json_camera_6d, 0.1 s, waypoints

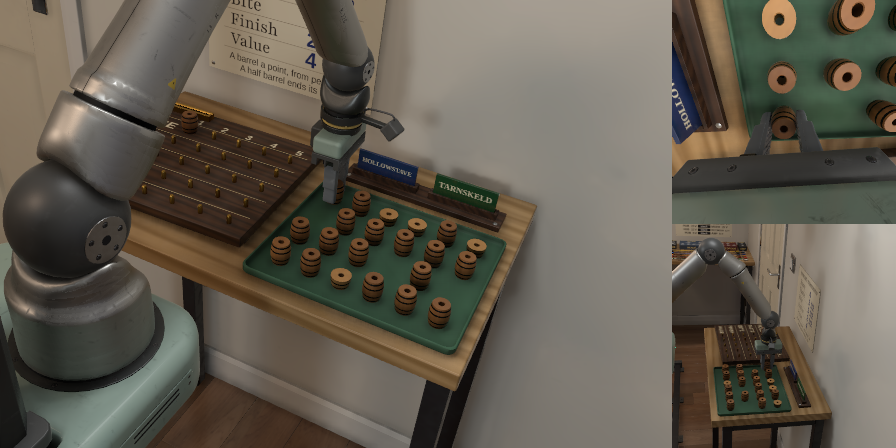R -3 -57 1152, -9 80 59, -40 51 -76, 28. Base. Camera 1526, 9 -80 -59
{"arm": {"position": [-0.003, -0.057, 1.152], "rotation": [0.911, 0.308, -0.273, -0.401, 0.514, -0.758], "gripper": 0.028}, "base": [0.000, 0.000, 0.000]}

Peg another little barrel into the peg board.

{"arm": {"position": [-0.003, -0.078, 1.139], "rotation": [0.913, 0.305, -0.271, -0.398, 0.514, -0.760], "gripper": 0.000}, "base": [0.000, 0.001, 0.000]}
